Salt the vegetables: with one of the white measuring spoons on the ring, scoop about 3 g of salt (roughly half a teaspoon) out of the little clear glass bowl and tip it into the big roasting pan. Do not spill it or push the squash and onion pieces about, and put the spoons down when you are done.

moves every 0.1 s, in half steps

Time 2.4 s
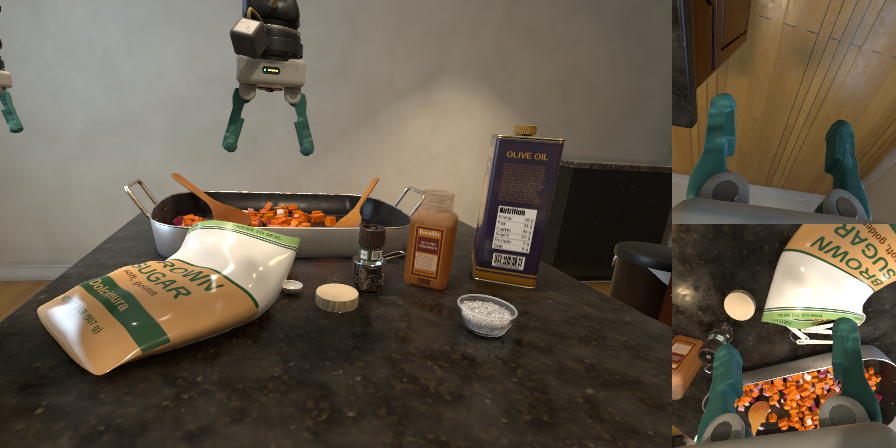C514 R481508366500600500402500481072e416414354 L348512424500600500402500481072e319420363

R498498499 L498498499
R501500513496488495500
R502500536489472487500
R504502560483456483500
R505502572477448481500
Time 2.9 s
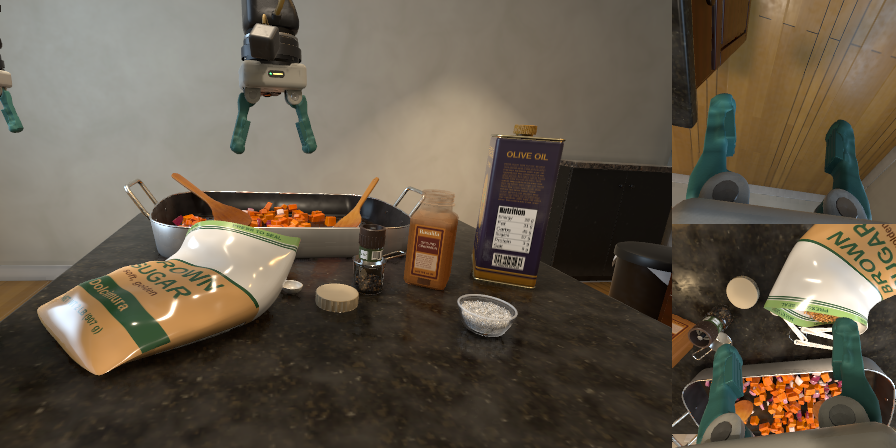C514 R482509373508599493408505462072e415414355 L348512424500600500402500481072e319420363

R506508581474442481500
R507512583471442482500
R507536576473450486500
R505568565478462489500
R503592547486476492500
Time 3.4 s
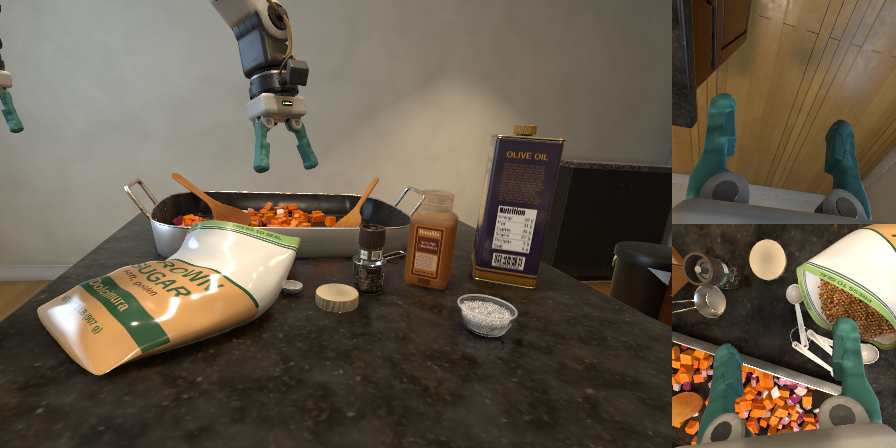C514 R484516390524595479430503429072e420418367 L348512425500600500402500481072e319420363

R501600533490484493500
R500594520494490495500
R498588513497492498500
R497564508498496499500
R499532502
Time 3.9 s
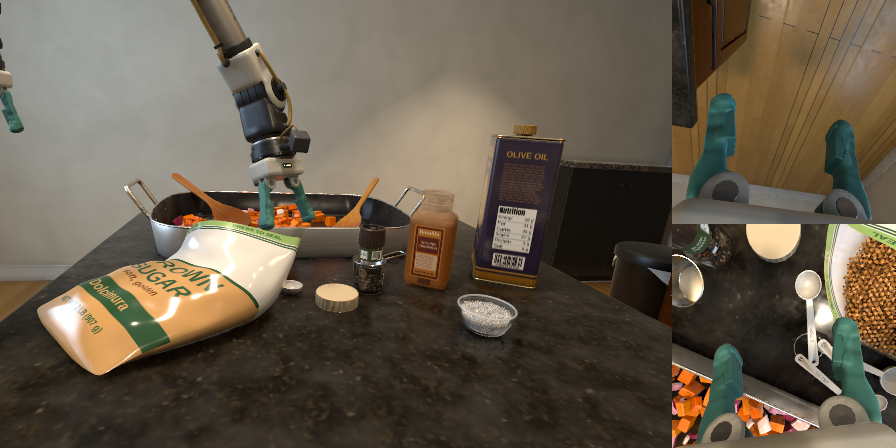C514 R485539397529593476437499422072e428429380 L348512425500600500402500481072e319420363

hold
hold
hold
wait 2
R498496496
R497496493
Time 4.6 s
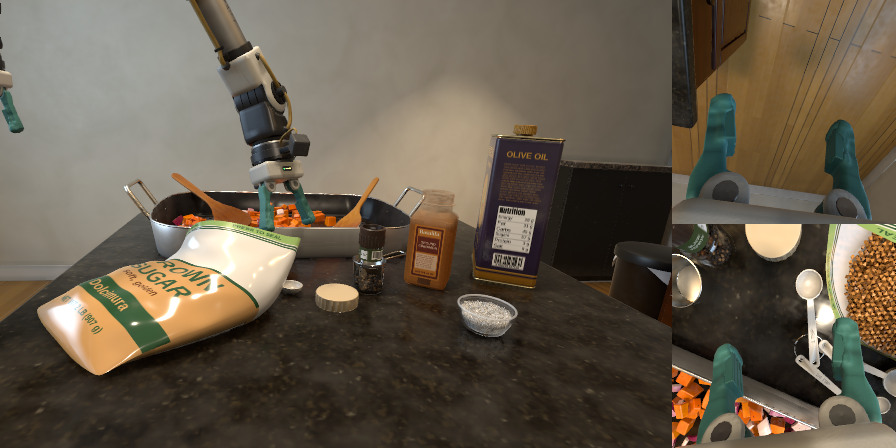C514 R485539397529593476437500423072e429430381 L348512425500600500402500481072e319420363

hold
R498498496
hold
R498498499500500500478
R498512499505500503500
R497532500510500510500
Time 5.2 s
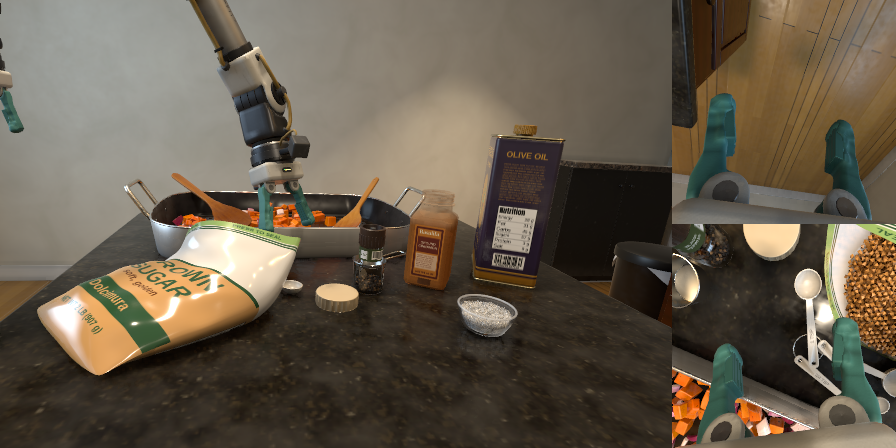C514 R484540396528593477436500423072e429430381 L348512425500600500402500481072e319420363

R496548499513500517500
R496550499514500518500
R492548497512500514500
R490544493510500510500
R490538493
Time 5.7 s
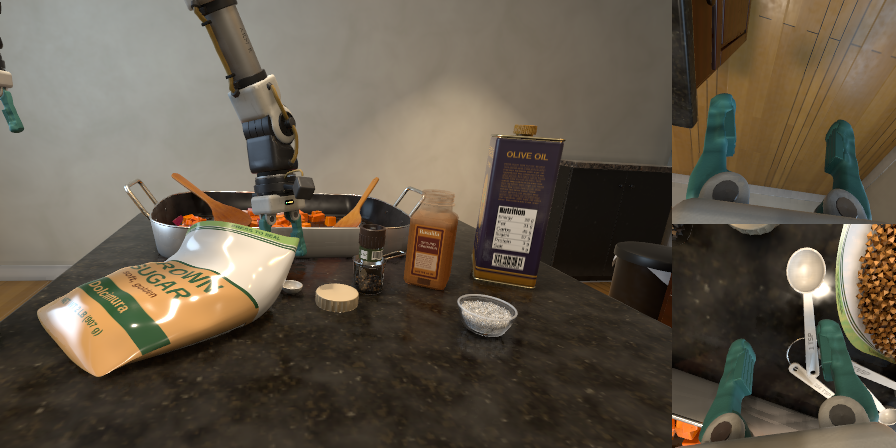C514 R483552396517597485436500423050e438436379 L349512425500600500402500481072e319420363

R492534494503500502500
R494530495
R496526495
R498518496
hold
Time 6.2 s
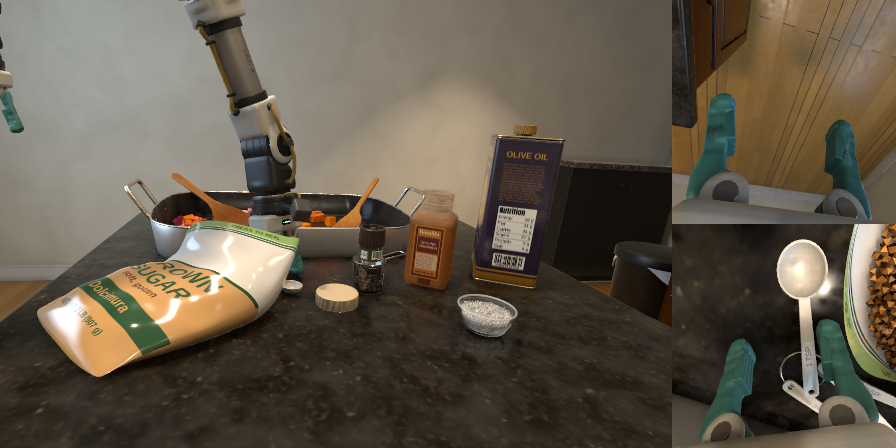C514 R482559396516598487436500423050e441440381 L348512425500600500402500481072e319420363

hold
R500498497500500500460
R500498497500500500460
R500498497500500500460
hold
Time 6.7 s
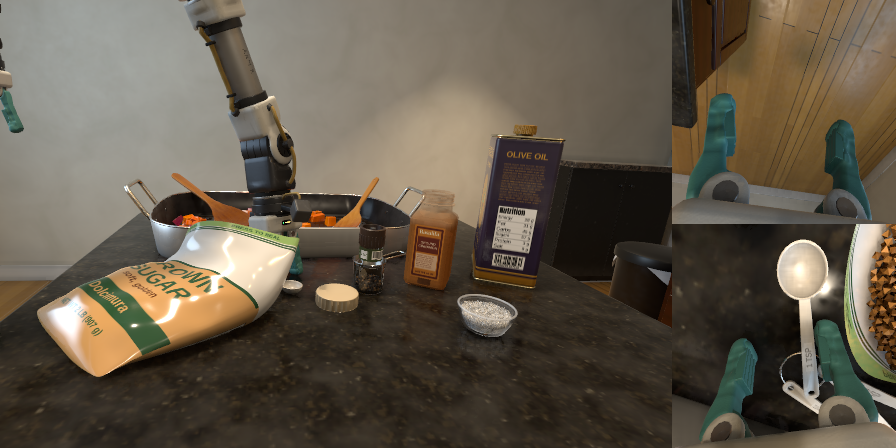C514 R483559396516598487436500423039e441441381 L348512425500600500402500481072e319420363

R497500498500500500460
R497500498500500500473
hold
hold
hold
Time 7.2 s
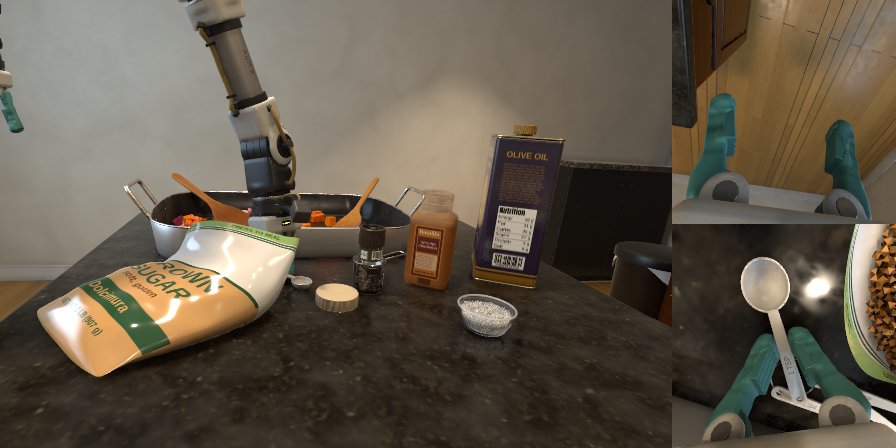C514 R482560396516598487436500423008e441441381 L348512425500600500402500481072e319420363

hold
hold
hold
hold
hold
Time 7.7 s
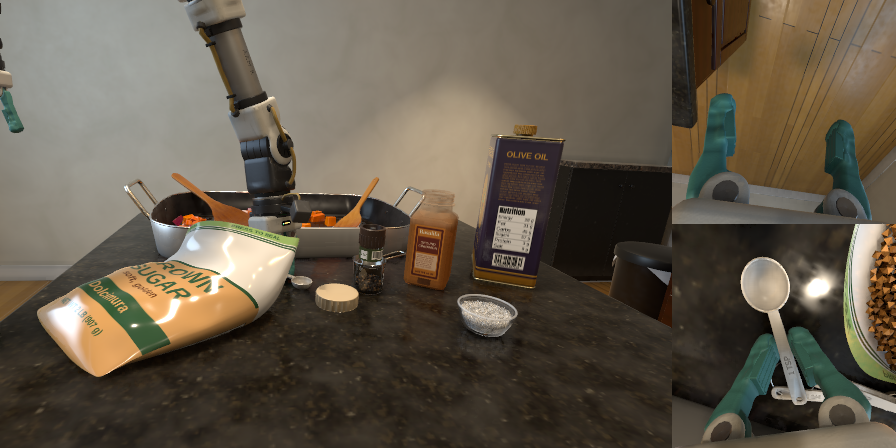C514 R482560396516598487436500423008e441441381 L348512425500600500402500481072e319420363

hold
hold
hold
hold
R500492497
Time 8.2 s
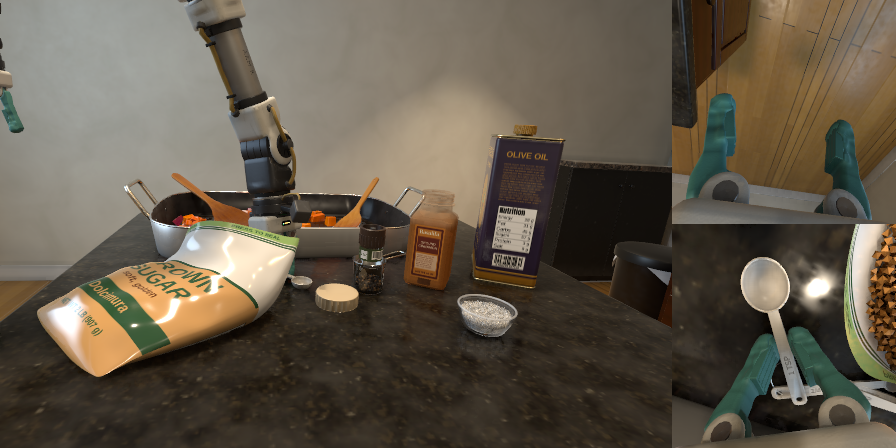C514 R482560396516598487436500423008e441441381 L348512425500600500402500481072e319420363

R500470497
R500444497501502498500
R498420496501504498500
R501406496503508500500
R505396494504514498500
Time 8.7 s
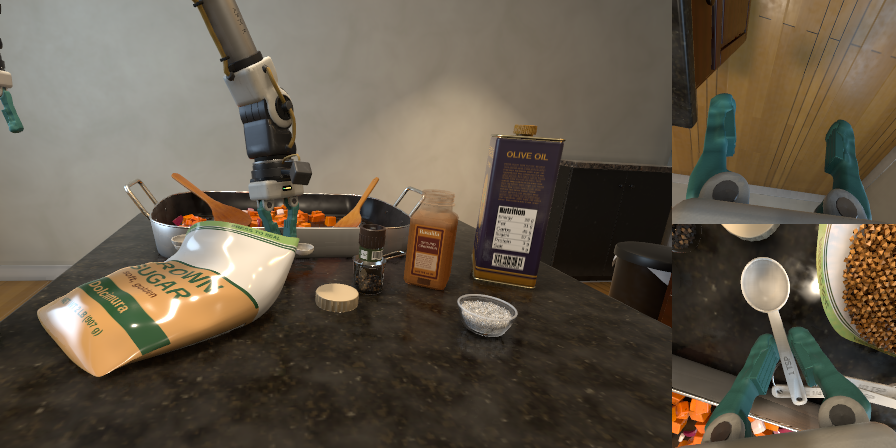C514 R483544396517598488434502425008e436432376 L348512425500600500402500481072e319420363

R509390491505522496500
R518392488507534493500
R527402483510546493500
R541426478514558490500
R553448471518566488500
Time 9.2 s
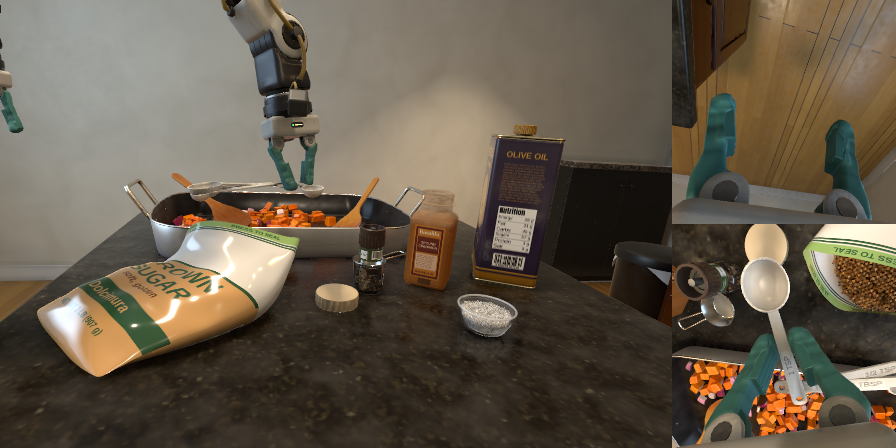C514 R488523393519598489415511448008e427421367 L348512425500600500402500481072e319420363

R558468468521570488500
R562478465521574488500
R564486462524576487500
R567490462524578487500
R567496462527578487500
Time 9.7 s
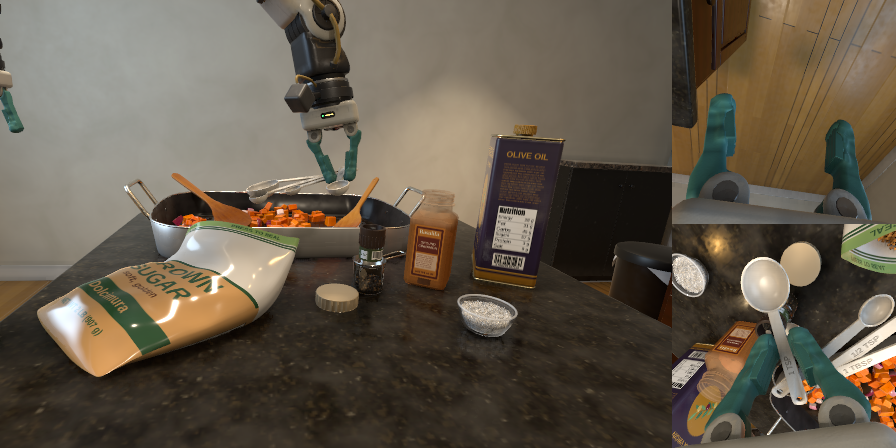C514 R503518385523597494403524510008e430423365 L348512425500600500402500481072e319420363

R567498462528580488500
R567502462530580489500
R567502462530580489500
R567504462530580492500
R567506462533582492500
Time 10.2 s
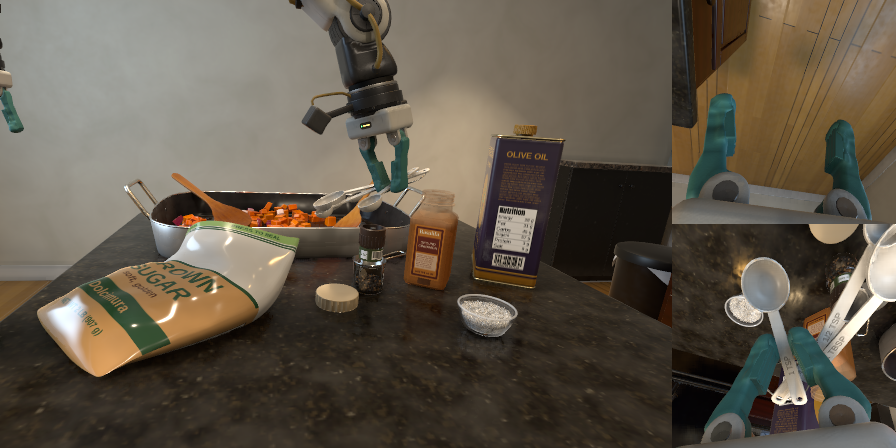C514 R521519375529596500440519578008e438428365 L348512425500600500402500481072e319420363

R566508463533580492500
R566508463535580493500
R563510464533580494500
R561512467535578496500
R558516468535578496500
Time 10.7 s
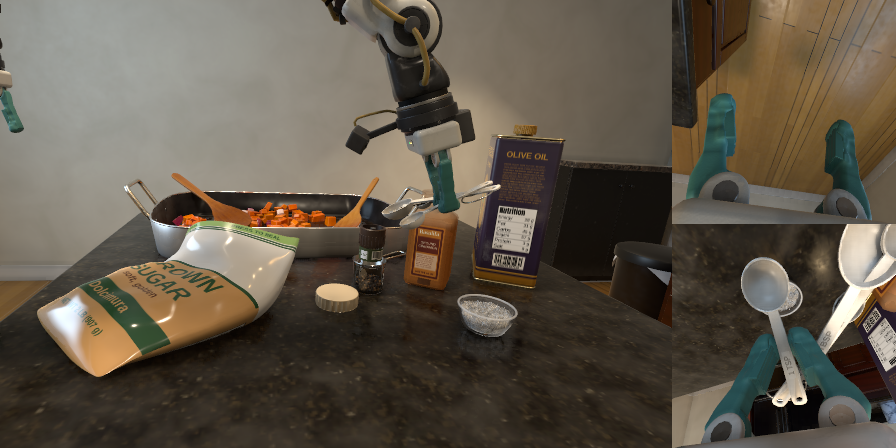C514 R536521367534594504496497600008e447437364 L348512425500600500402500481072e319420363

R557520469537576497500
R551526470537572497500
R546532474536570498500
R538538478533566499500
R533542482533560499500 L497500498
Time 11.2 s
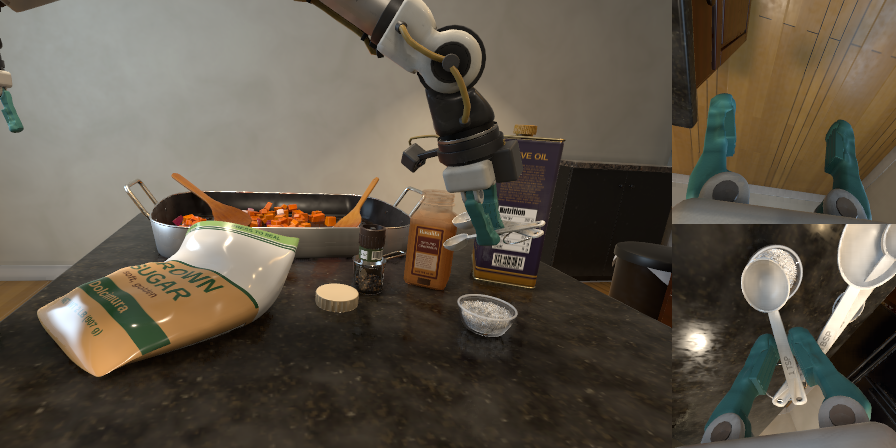C514 R548529361539592508553470579008e455449362 L349512424500600500402500481072e319420363

R525546486530554499500
R518546488527546500500
R509532494517530500500
hold
hold
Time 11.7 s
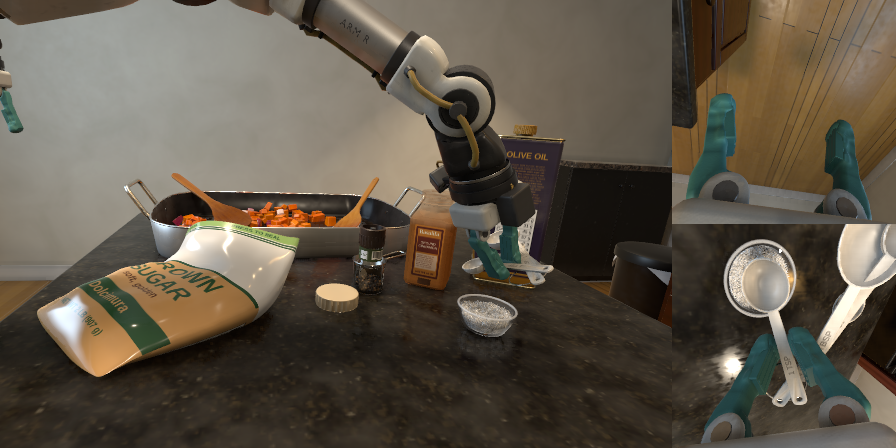C514 R553537359543590511574458552008e459458360 L348512424500600500402500481072e319420363

hold
hold
hold
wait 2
R496498499
hold
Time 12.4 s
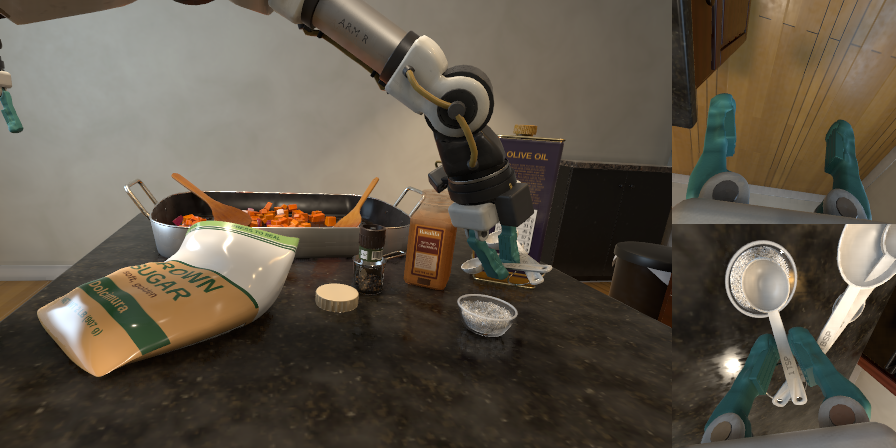C514 R552537359542590511574458552008e459457360 L348512424500600500402500481072e319420363

hold
hold
R509502494487500493500
R519506491473500486500
R524510490466500483500
R523512489464500482500
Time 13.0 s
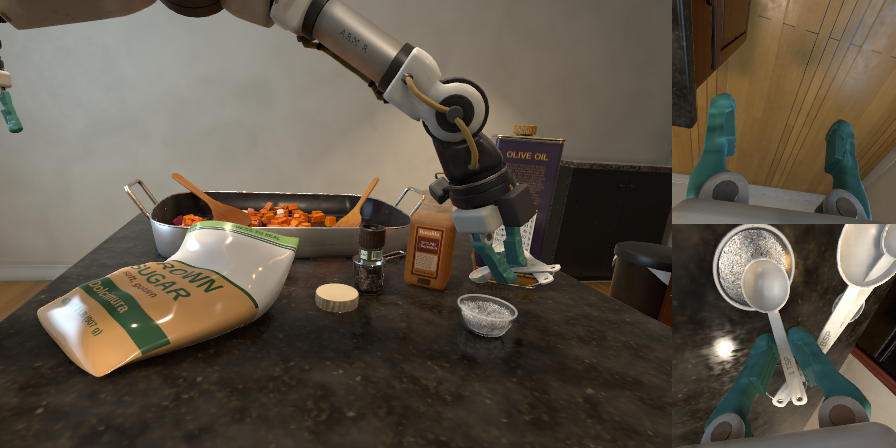C514 R555539357548588500572461558008e459460364 L348512424500600500402500481072e319420363

R520516492464500482500
R515518496464500479500
R510522500465502480500
R504524501468500482500
R499524504477500488500
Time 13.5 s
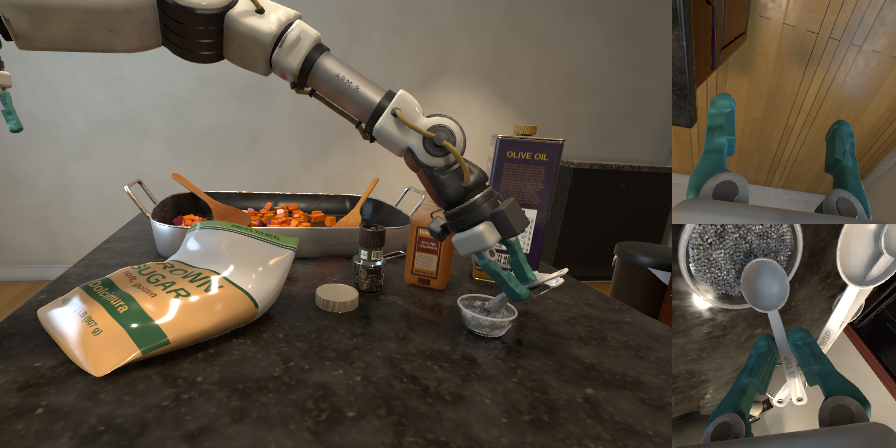C514 R559544357560577476567469568008e457471376 L348512424500600500402500481072e319420363

R495520506486500492500
R489512509
R484506508501500498500
R485502507508500503500
R487502505514500508500
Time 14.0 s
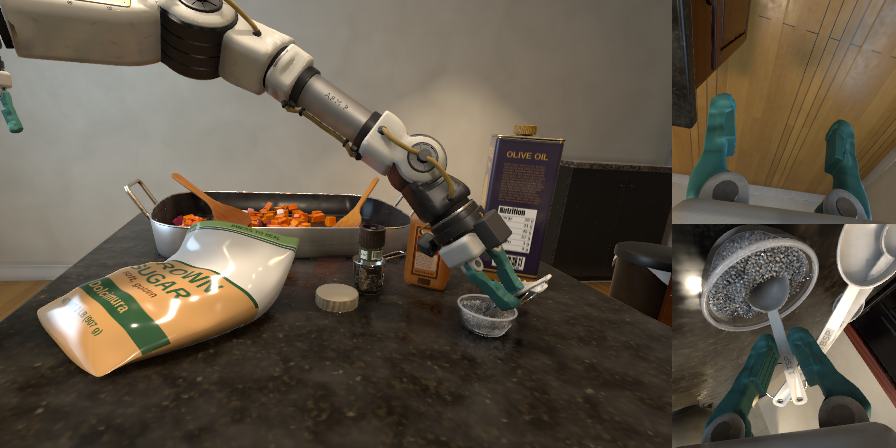C514 R557547359562574473566470569008e455474380 L348512425500600500402500481072e319420363

R492500501521500512500
R495500497525500513500
R499496494527500514500
R500496493529500514500
R501494491531500515500
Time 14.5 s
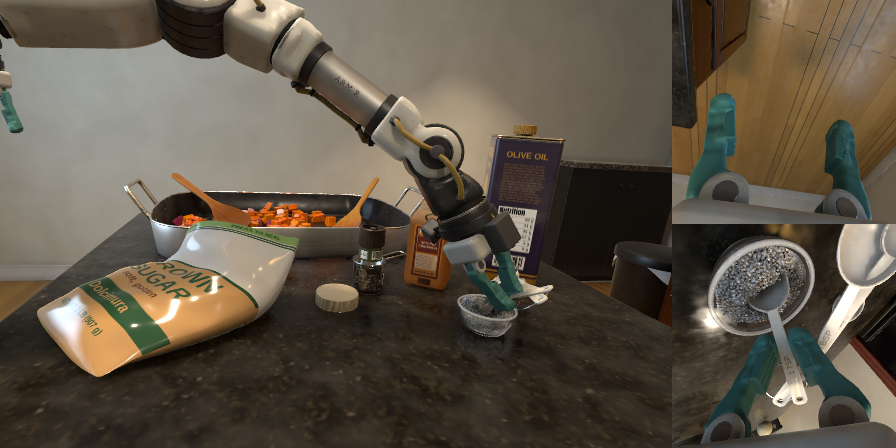C514 R557548359555583486569465563008e459468370 L348512424500600500402500481072e319420363

R501494491529500514500
R503490490529500514500
R503488490529498514500
R503482490528498513500
R503480490522498511500
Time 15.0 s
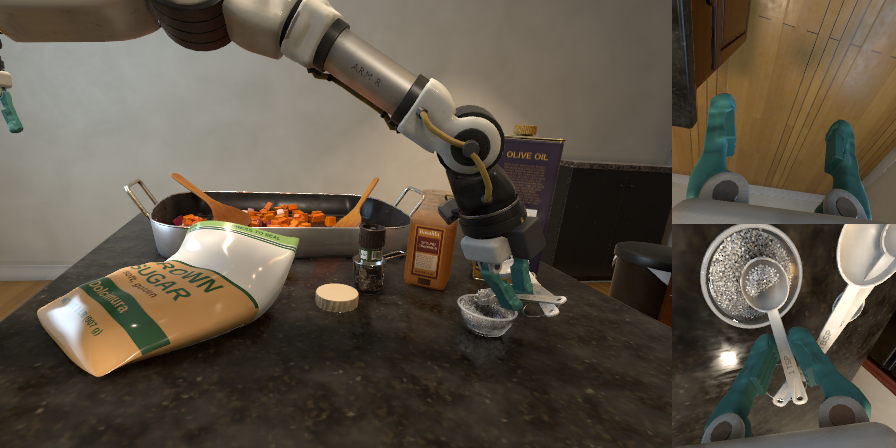C514 R558546357545589507573459555008e462469358 L348512424500600500402500481072e319420363

R502484494513500507500
hold
hold
hold
hold
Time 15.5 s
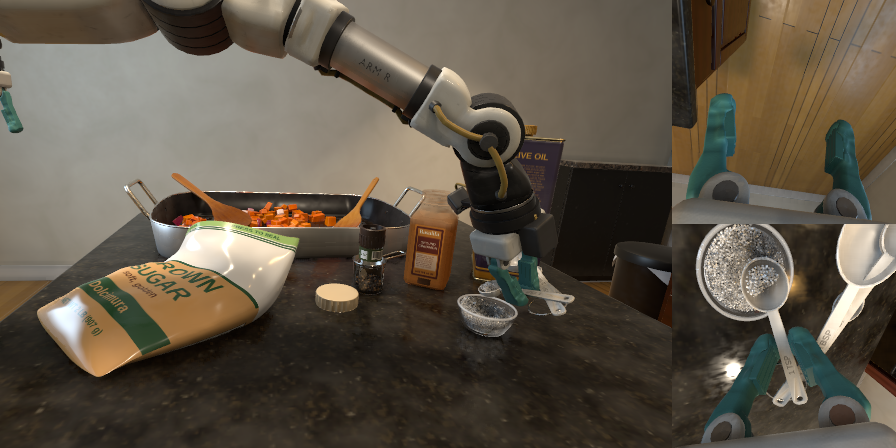C514 R558544356541590513575458551008e463470355 L348512424500600500402500481072e319420363

hold
hold
hold
hold
R494470501503500502500
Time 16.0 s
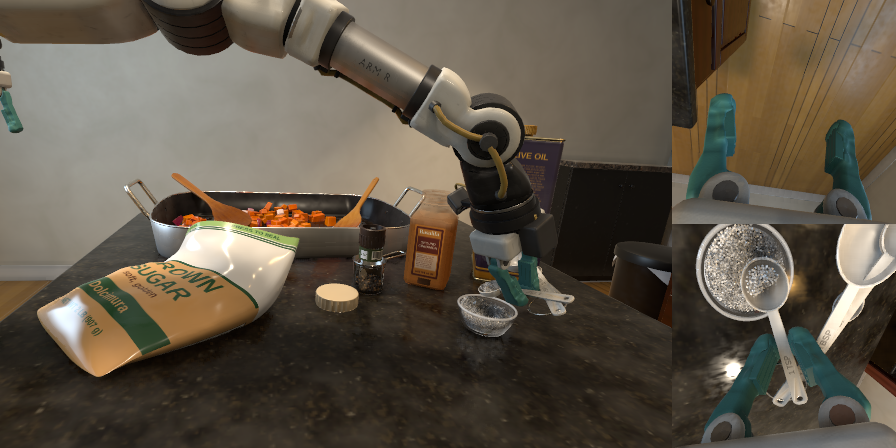C514 R558544356541590513575458551008e463470355 L348512424500600500402500481072e319420363

R492442504505502506500
R485416511503502510500
R472410522502502511500
R457408536500500510500
R444414551499500512500
